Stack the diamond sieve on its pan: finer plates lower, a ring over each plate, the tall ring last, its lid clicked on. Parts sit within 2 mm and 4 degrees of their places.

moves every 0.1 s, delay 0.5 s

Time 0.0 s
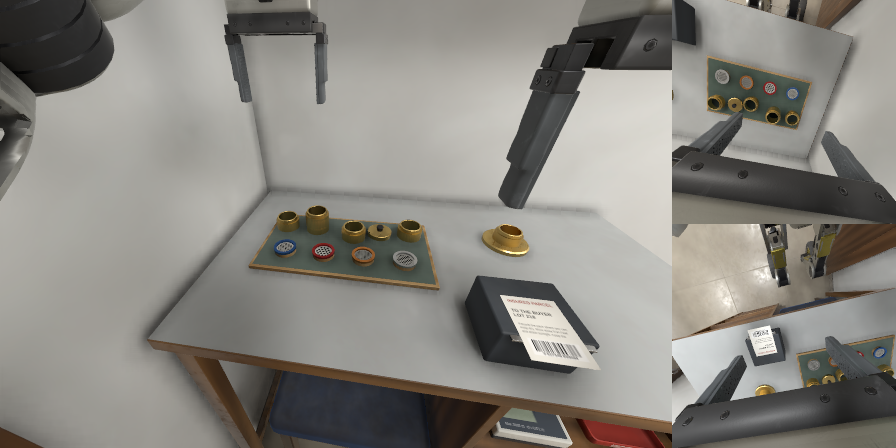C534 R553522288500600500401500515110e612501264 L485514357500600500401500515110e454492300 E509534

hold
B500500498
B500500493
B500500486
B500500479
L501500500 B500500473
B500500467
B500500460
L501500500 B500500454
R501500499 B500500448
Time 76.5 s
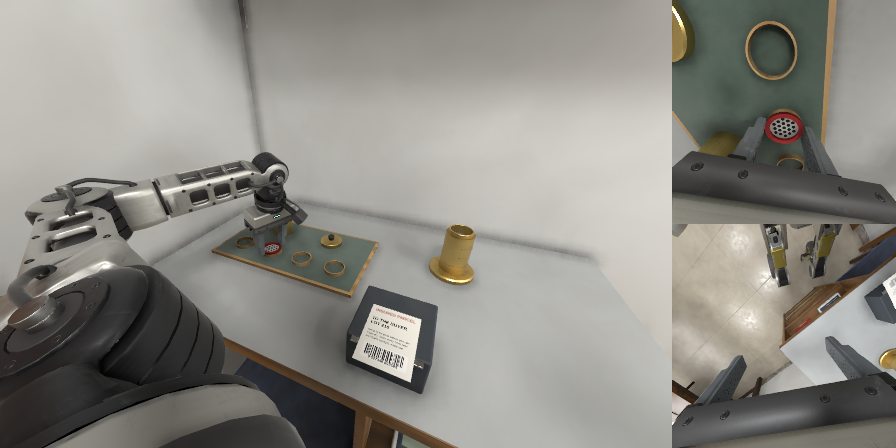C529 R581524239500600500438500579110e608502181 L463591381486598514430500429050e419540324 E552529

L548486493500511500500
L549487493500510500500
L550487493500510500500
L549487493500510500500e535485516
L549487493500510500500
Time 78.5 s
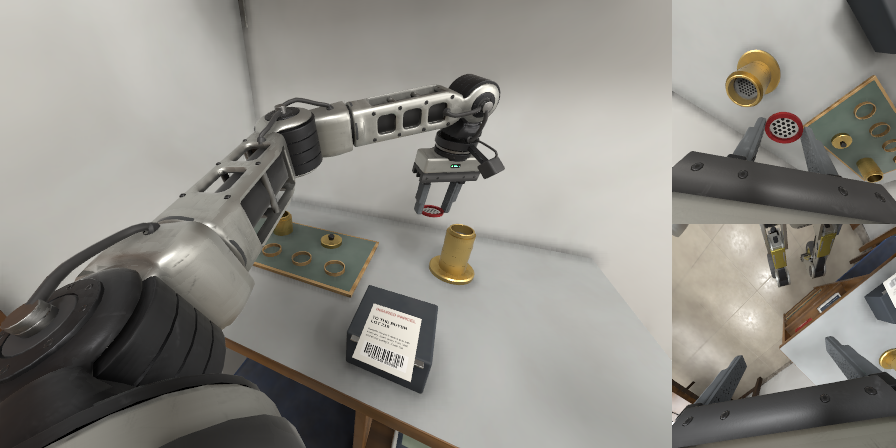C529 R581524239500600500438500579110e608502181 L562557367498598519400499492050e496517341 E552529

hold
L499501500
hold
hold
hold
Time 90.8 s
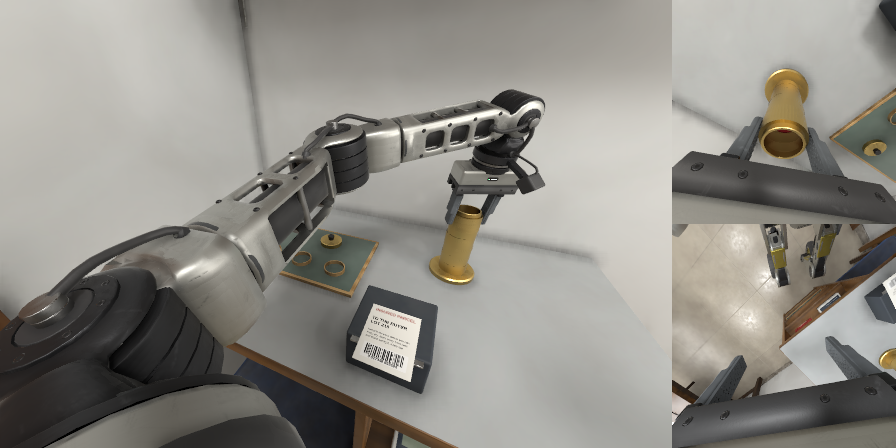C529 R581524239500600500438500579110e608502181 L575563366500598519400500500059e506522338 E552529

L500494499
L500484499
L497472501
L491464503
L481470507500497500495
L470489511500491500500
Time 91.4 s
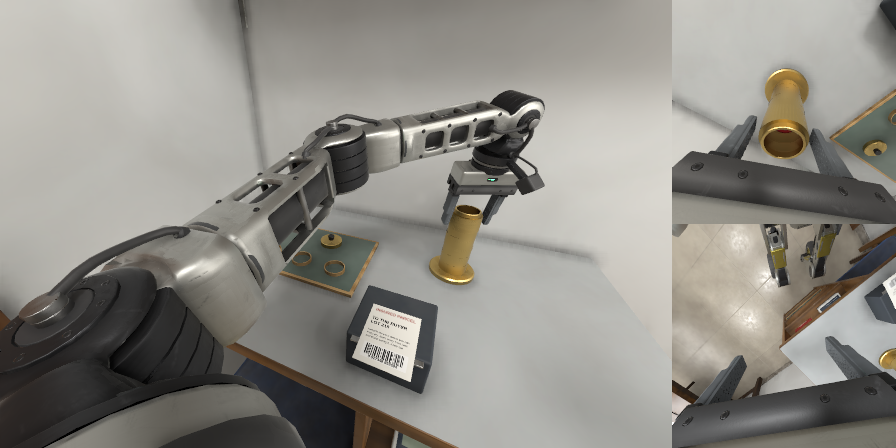C529 R581524239500600500438500579110e608502181 L575563366500598519400499500074e506522338 E552529

L461506514500486500494
L455513516500484500500
L453516517500483500495
L453518517500484500500
L453519517500485500496
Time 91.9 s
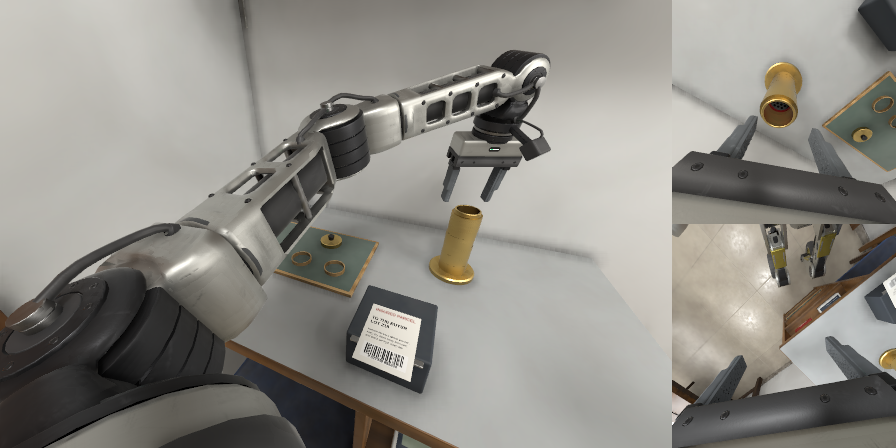C529 R581524239500600500438500579110e608502182 L568549368499598520400500497069e501516339 E552529

L452518516500485500500
L452518516500485501495e463507502
L452518517500485501500
L454518516499484500494
L455520516499483500500
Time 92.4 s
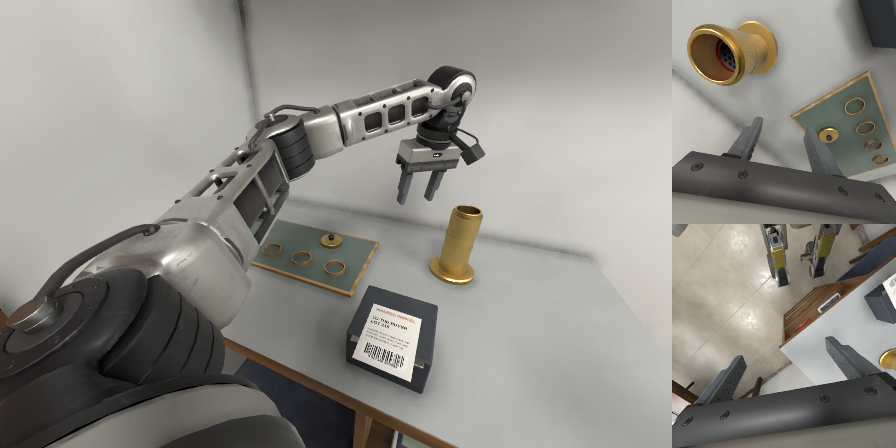C529 R581524239500600500438500579110e608502181 L544557377494598519406500467054e478522346 E552529

L458522514500485500497
L463525512500488500500
L473525510500492500500
L485523506
L493517502
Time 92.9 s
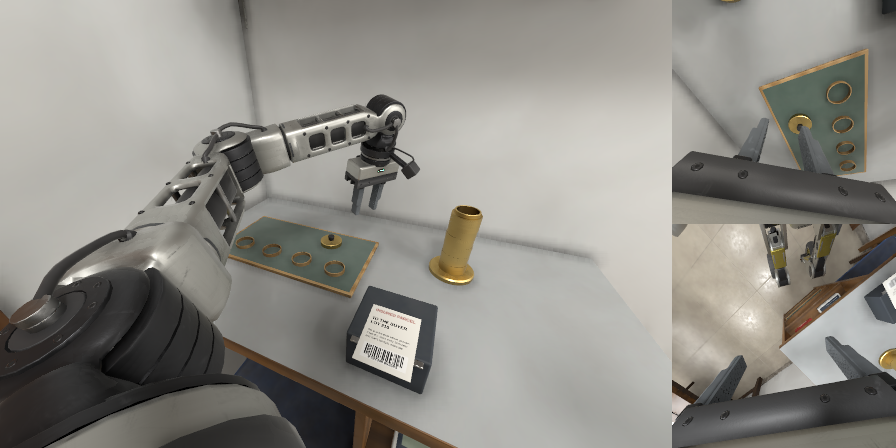C529 R581524239500600500438500579110e608503181 L517567386488598516420500440043e459528346 E552529

L498508501
L500503500
hold
L500500500
hold
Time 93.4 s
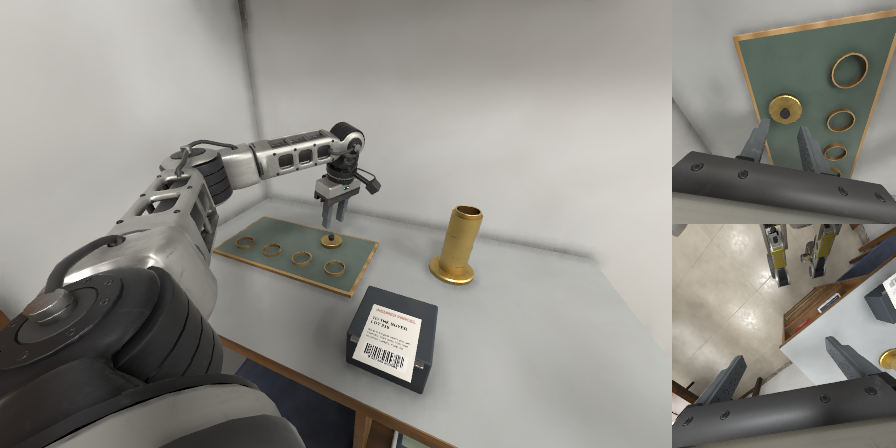C529 R581524239500600500438500579110e608503181 L502580391486598514430500428040e450532344 E552529

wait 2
L500508501
L499516502
L499519502
L500516501
L500510500
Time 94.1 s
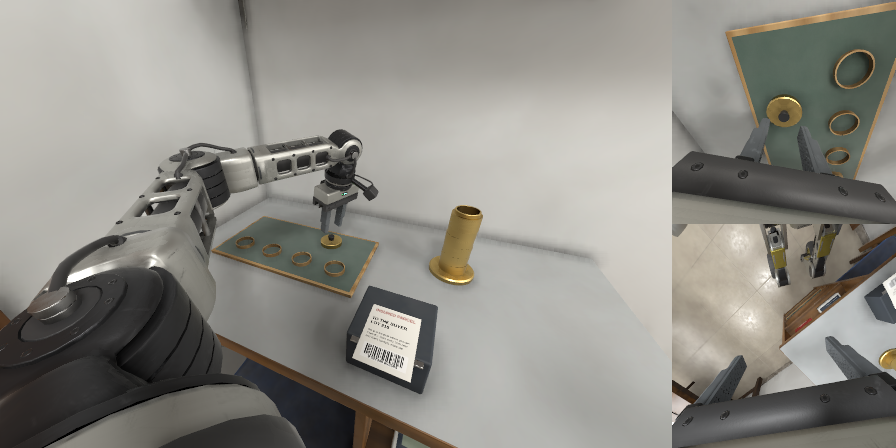C529 R581524239500600500438500579110e608503181 L502582391486598514430500429040e450533344 E552529

L500505500
hold
hold
L500500500500500501469
hold
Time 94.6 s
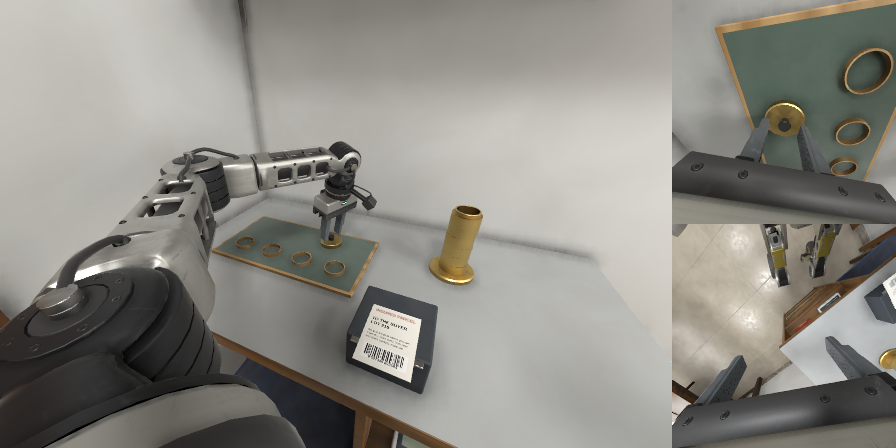C529 R581524239500600500438500579110e608503181 L502589392486598514430500429040e450535344 E552529

hold
hold
hold
hold
L501490499
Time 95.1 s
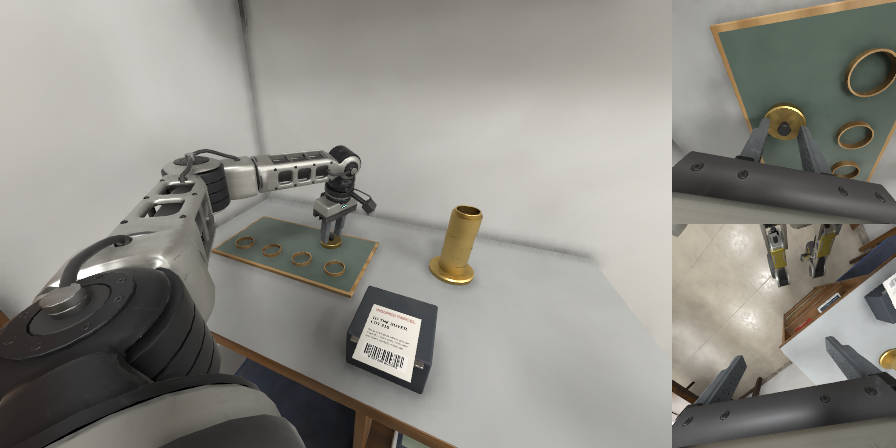C529 R581524239500600500438500579110e608503181 L502590392485598514430500429026e450535344 E552529

L505479498
L516470494500503499500
L527467490500507500500
L536468487500512500500
L540470486500515500500e525486504
L541471485500515500500e528484503
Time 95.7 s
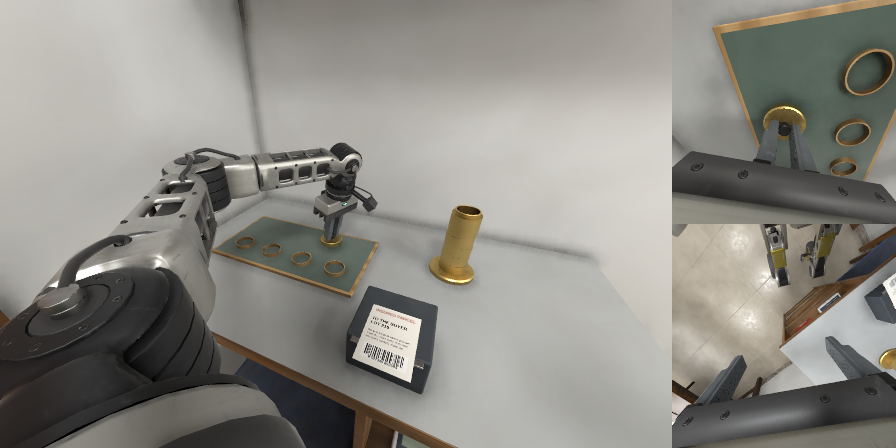C529 R581524239500600500438500579110e608503181 L503586391485598514430500429017e451534344 E552529

L542471485500513500500
L542472485500513500500
L542473485500514500500
L542473485500513500500
L543472485500513500500
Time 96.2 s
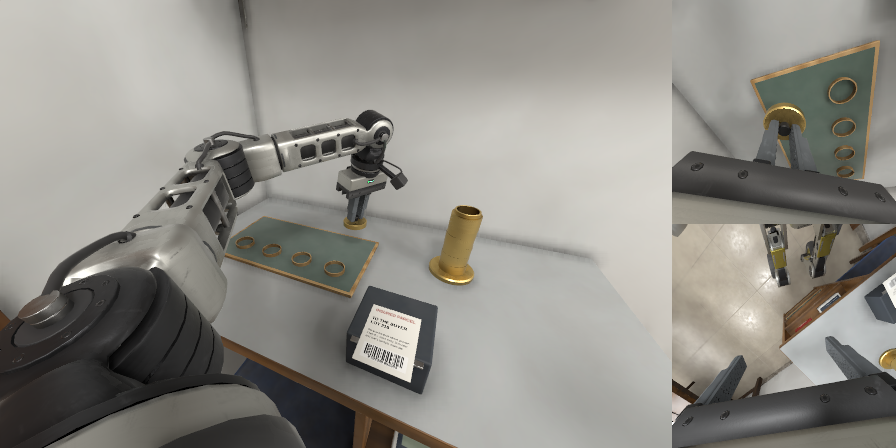C529 R581524239500600500438500579110e608503181 L522568385489598517416500446017e463527346 E552529

L543472485501514499500
L542472485501514499500
L542474485500514500500
L543478484500515500500
L540488485500513500500
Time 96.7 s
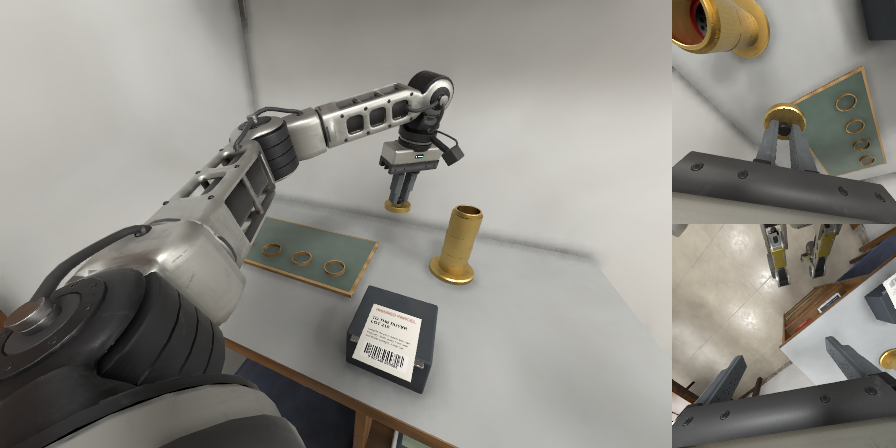C529 R581524239500600500438500579110e608502181 L545553376493598518405499469017e483519345 E552529

L534498488501510500500
L522510492501506499500
L510517497
L502513500
L500505500
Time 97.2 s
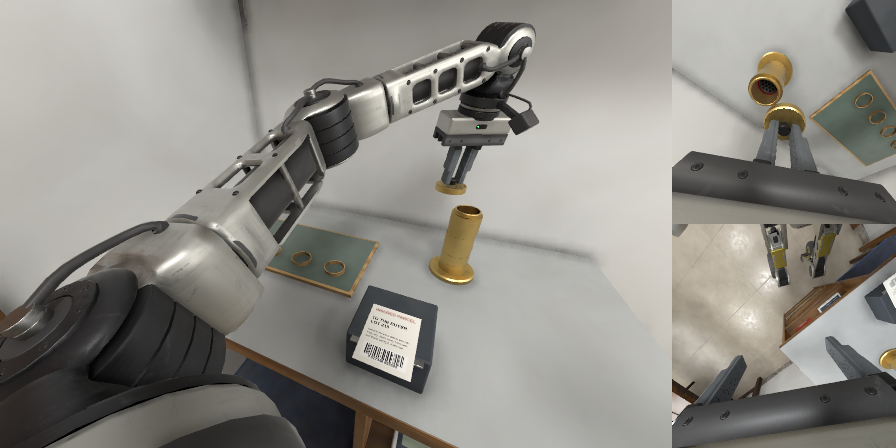C529 R581524239500600500438500579110e608502181 L568541368499598519400500495017e505512336 E552529

hold
L500500500
hold
hold
hold
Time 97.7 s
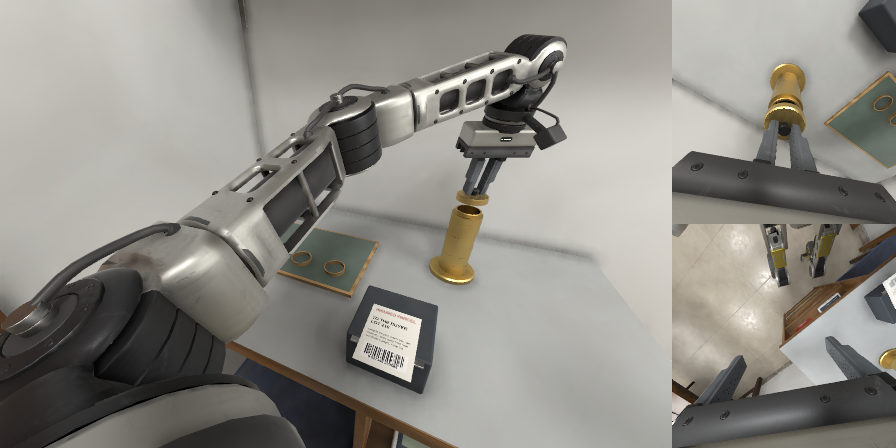C529 R581524239500600500438500579110e608502181 L575546365501598520400500500017e508514334 E552529

L500501500
L500503500
L500505500
L500505500
L500505500
L500505500
L500505500
L500505499
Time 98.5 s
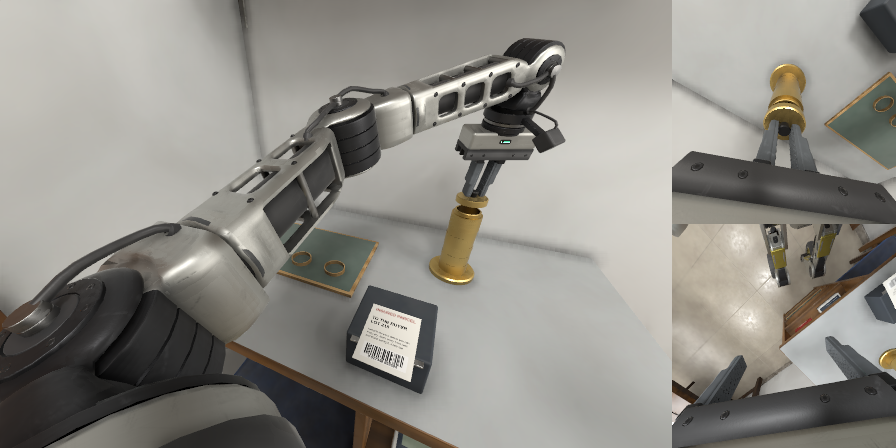C529 R581524239500600500438500579110e608502181 L575548365500598520400500500017e508515335 E552529

L500505499
L499505500
L499505500
L500505500
L500504500
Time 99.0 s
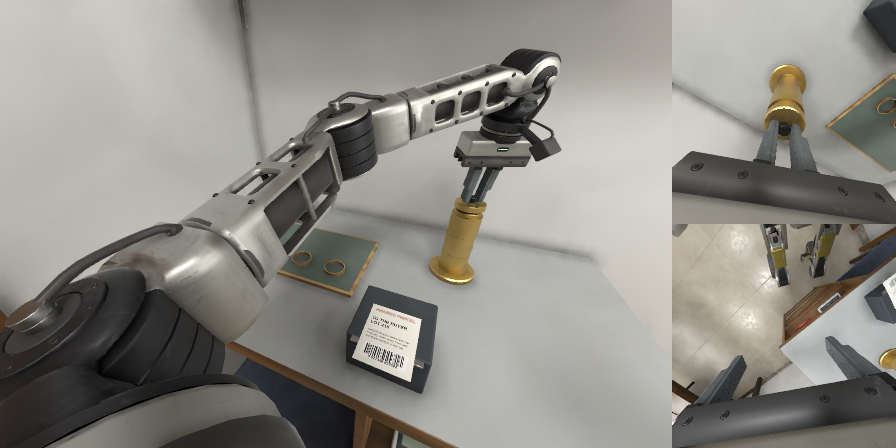C529 R581524239500600500438500579110e608502181 L575551365501598520400500500017e507516336 E552529

L500502500
hold
hold
L500503500
L500505500
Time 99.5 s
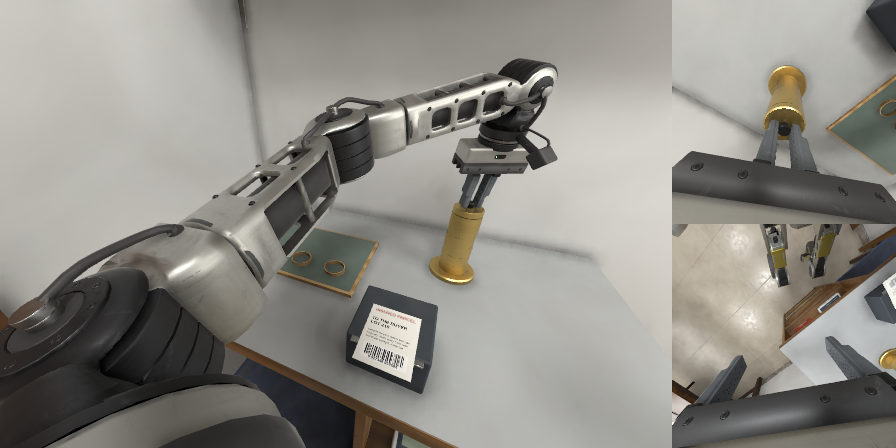C529 R581524239500600500438500579110e608502181 L574553365500598520400500500017e507518337 E552529

L500506500
L500508500499500501500
L500510501
L500510501
L500510500
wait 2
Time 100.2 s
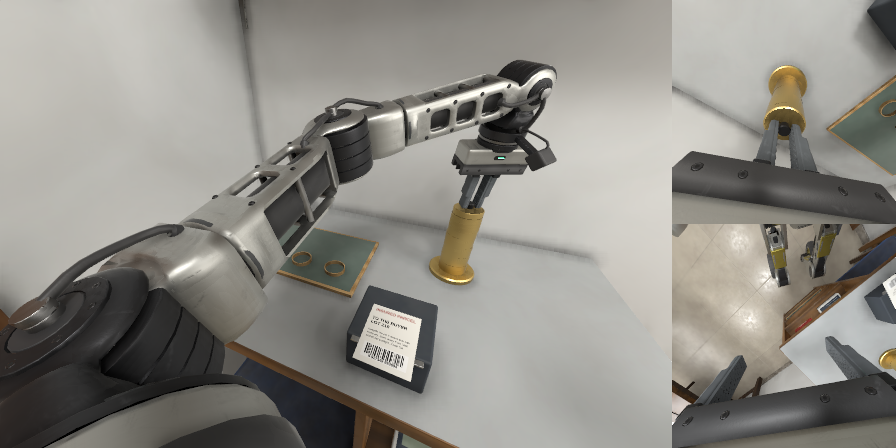C529 R581524239500600500438500579110e608503182 L575553366501598521400501500017e507518337 E552529

L500507500
L500503500
L500500500
L499497500
L499496500
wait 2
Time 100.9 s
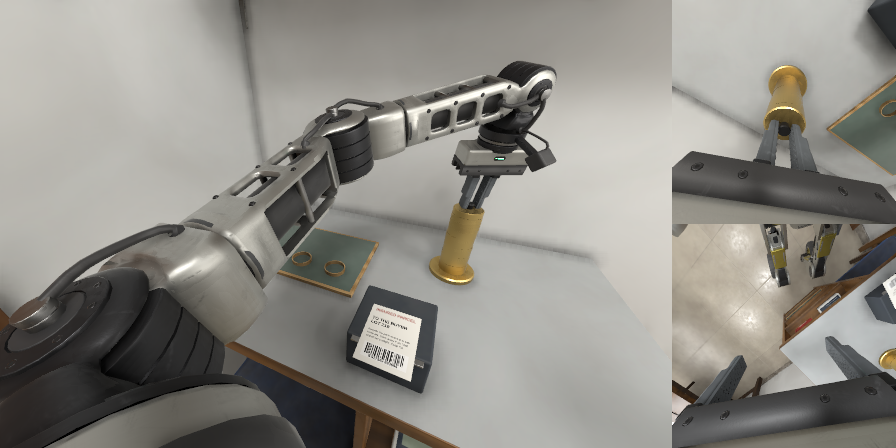C529 R581524239500600500438500579110e608503181 L575553366501598521400501500017e507518337 E552529

hold
hold
L500500499
L500502499
hold
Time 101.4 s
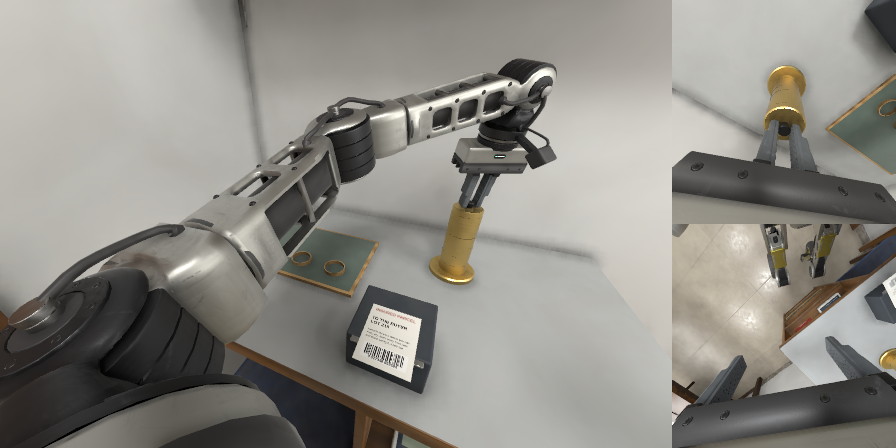C529 R581524239500600500438500579110e608502181 L574553366500598520400500500017e507517336 E552529

hold
hold
L500501500500500500523
hold
hold
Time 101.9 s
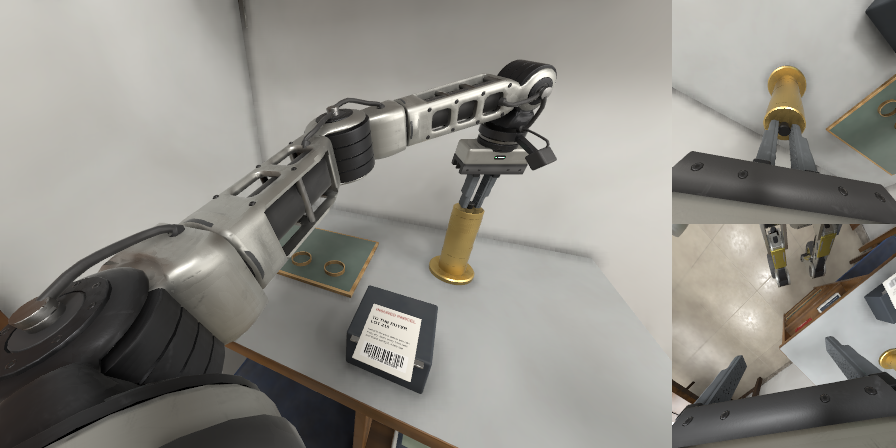C529 R581524239500600500438500579110e608502181 L574553365500598520400500500017e507518336 E552529

hold
L500495500
L500487500
L500475499
L499464498
L495463490
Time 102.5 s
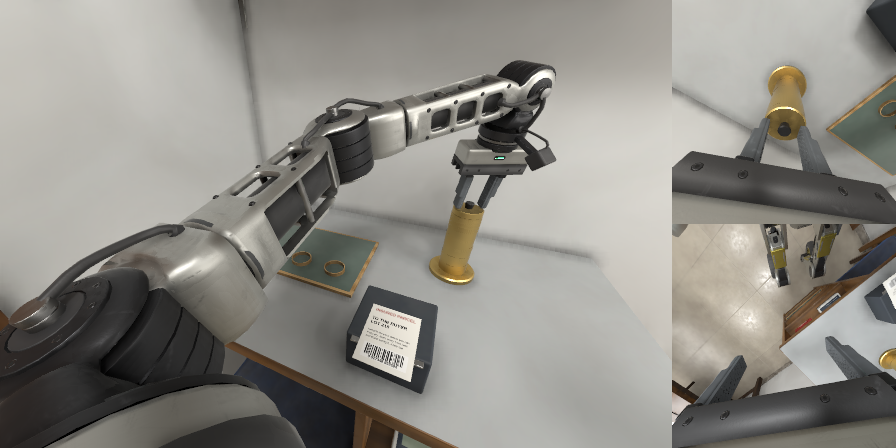C529 R581524239500600500438500579110e608502181 L574554366500598520400500500040e507518337 E552529

L489470478e487481499
L483479469e475479504
L480488464e470478504
L482495468e474480501
L486498476e481484499
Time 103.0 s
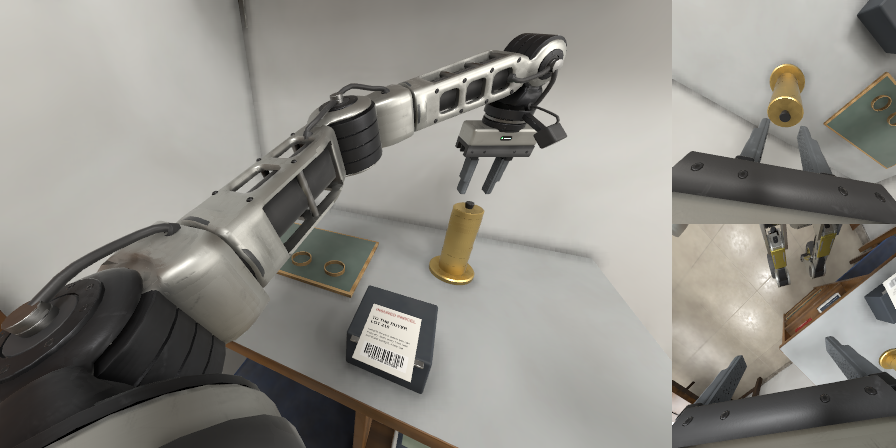C529 R581524239500600500438500579110e608502181 L574541365500598520400500500040e509511333 E552529

L492499485e489490499
L497500494
hold
hold
L500500500
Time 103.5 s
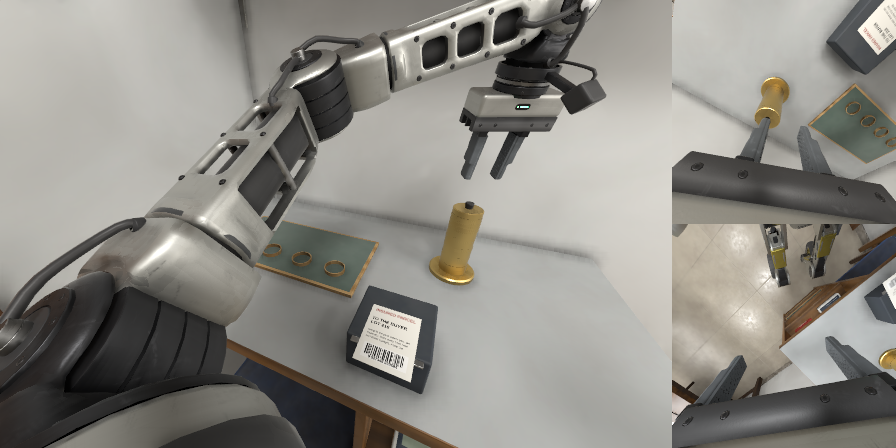C529 R581524239500600500438500579110e608502181 L565533348500598521400500501040e496500334 E552529

hold
hold
hold
hold
hold
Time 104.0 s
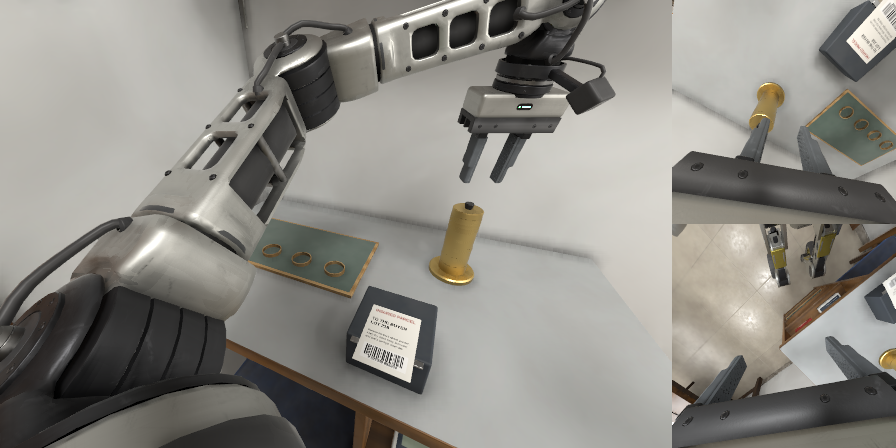C529 R581524239500600500438500579110e608503181 L564533346500598520400500500040e494499334 E552529

hold
hold
hold
hold
hold
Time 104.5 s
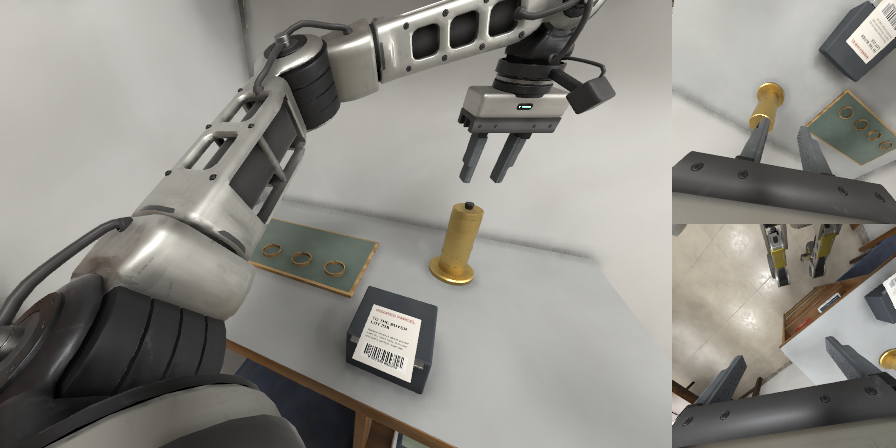C529 R581524239500600500438500579110e608503181 L564533346500598520400500500040e495499334 E552529

hold
hold
hold
hold
hold
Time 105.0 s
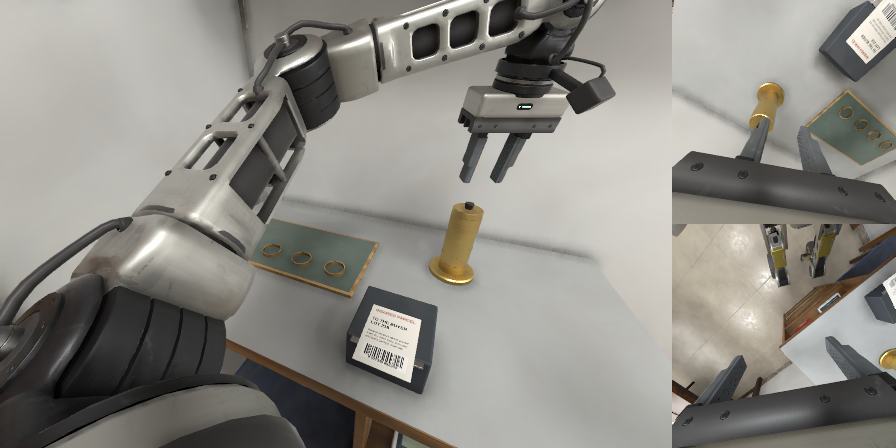C529 R581524239500600500438500579110e608503181 L564533346500598520400500500040e494499334 E552529

done
